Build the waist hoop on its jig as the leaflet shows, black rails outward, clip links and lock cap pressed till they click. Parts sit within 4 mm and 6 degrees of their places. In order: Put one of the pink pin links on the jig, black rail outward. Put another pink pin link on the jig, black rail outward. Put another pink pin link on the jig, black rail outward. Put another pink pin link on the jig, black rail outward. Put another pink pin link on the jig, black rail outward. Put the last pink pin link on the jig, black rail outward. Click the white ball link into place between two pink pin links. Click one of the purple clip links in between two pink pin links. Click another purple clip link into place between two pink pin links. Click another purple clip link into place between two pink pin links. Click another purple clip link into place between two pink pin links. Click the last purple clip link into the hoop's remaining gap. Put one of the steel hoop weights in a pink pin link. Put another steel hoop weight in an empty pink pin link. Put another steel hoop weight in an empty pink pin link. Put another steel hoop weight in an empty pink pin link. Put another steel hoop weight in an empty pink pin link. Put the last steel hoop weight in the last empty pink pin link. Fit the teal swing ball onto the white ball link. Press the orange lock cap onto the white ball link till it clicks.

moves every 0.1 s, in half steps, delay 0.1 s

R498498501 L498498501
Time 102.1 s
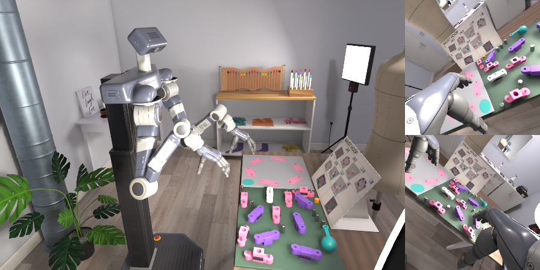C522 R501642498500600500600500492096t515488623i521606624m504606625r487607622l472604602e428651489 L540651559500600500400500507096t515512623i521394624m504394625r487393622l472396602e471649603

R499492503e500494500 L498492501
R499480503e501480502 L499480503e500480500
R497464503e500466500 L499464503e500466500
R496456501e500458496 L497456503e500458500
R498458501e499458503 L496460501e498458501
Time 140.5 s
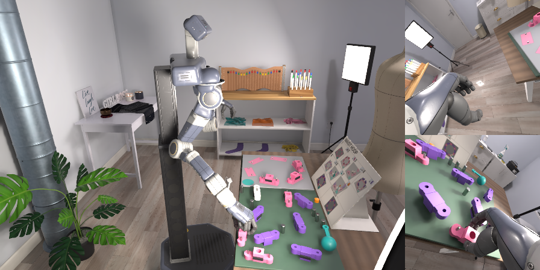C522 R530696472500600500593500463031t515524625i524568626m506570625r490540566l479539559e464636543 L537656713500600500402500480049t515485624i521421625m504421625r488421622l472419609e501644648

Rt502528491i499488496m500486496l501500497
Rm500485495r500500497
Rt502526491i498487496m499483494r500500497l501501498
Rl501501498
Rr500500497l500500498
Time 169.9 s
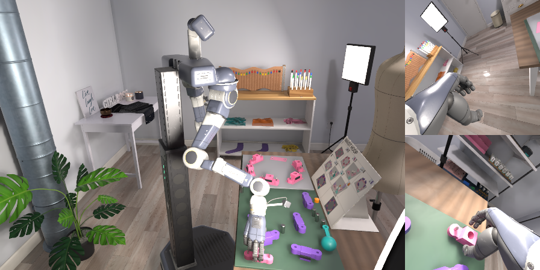C522 R540697441499600500472500404049t515515624i524579626m506579626r490540566l479539559e483633511 L510656717500600500409500458049t515485624i521421625m504421625r488421622l472419609e491645646

hold
hold
R498498500
Rt500504500i500496500m500495500
R498502500t500505500i500495500m500494500
R500504500t500505500i500495500m500494500
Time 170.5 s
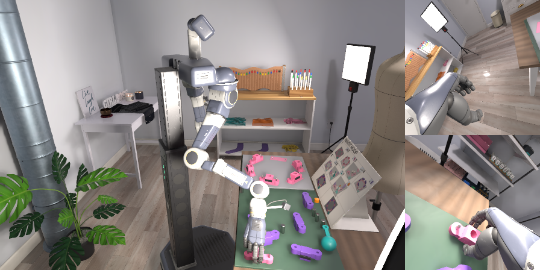C522 R540699441499600500472500404045t515517625i524577626m506576626r490540566l479539559e484633511 L510656717500600500409500458049t515485624i521421625m504421625r488421622l472419609e491645646

R500504500t500505500i500494500m500494500
Rt500504500i500494500m500494500
Rt500504500i500494500m500499499
Rt501504499i500497499m500497498
Rt501515496i499494498m500492497r500501498l500500499
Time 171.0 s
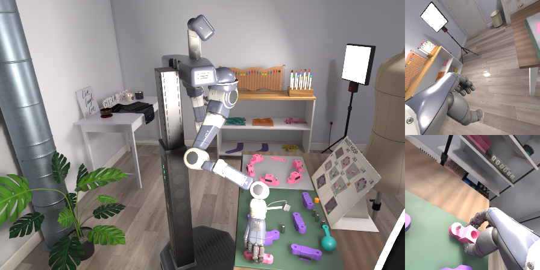C522 R540700441499600500472500404034t515521625i524570626m506570626r490540566l479539559e484633511 L510656717500600500409500458049t515485624i521421625m504421625r488421622l472419609e491645646

Rt502525493i498489497m499487496r500500497l500500497
Rt502528492i498487497m499486496r500500497
Rm499486495r500500497l501501497
Ri499487496r500500497
Rr500500497l501501498
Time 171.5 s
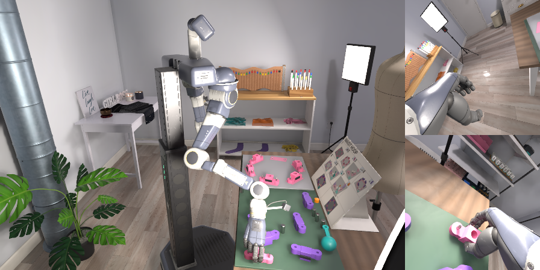C522 R540700441499600500472500404031t515523624i523569625m506569625r490540562l479540556e484633511 L510656717500600500409500458049t515485624i521421625m504421625r488421622l472419609e491645646

R498494500r500500497l500500498
R498476500
R500452500r500501497l500500498
R502422504500498500500e481484491
R505406518500492500500e474480492
